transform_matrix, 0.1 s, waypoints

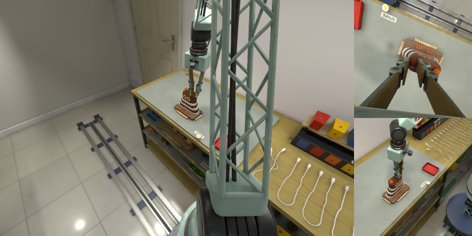R 559 -477 186, 0 1 -100, 97 24 0, 23. Camera 40 153 727, 53 -50 -68, -68 -73 0
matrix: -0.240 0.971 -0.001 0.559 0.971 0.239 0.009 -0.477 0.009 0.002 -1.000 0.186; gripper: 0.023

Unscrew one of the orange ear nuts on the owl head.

matrix: -0.468 0.884 0.004 0.559 0.884 0.468 0.004 -0.477 0.001 0.005 -1.000 0.187; gripper: 0.018
